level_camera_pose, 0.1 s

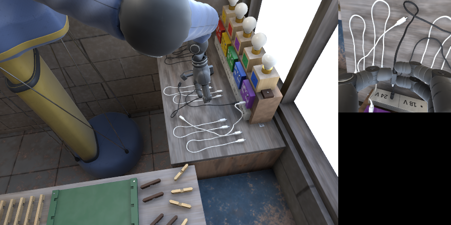R 79 783 636, 10 98 -16, -19 18 96, 4, tips 0 -15 158, 15 9 159, -15 13 159. Camera 1683, -8 81 58, 100 10 0
R520696409510598484481518596004t500500500i500500500m500500500

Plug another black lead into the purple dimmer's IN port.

R533697411511598484481518596000t500517489i500487492m500485492
